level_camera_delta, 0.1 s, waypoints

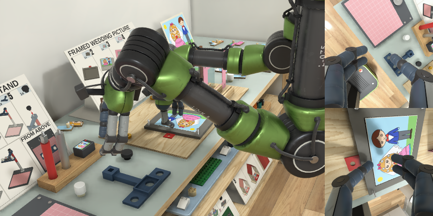R -11 631 1207, 18 92 36, 43 -40 81, 34, tips 0 -19 148, 12 31 146, -12 33 146. L -146 413 718, -34 94 6, -30 -17 94, 42, tips 0 30 146, 12 -29 147, -12 -29 147. Base. Camera 684, -3 44 90, 100 8 0

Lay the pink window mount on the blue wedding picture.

R520440530502521516499t500501500i500502501m500500500 L501500501500500500501t500501500i500499500m500499500 B500500500
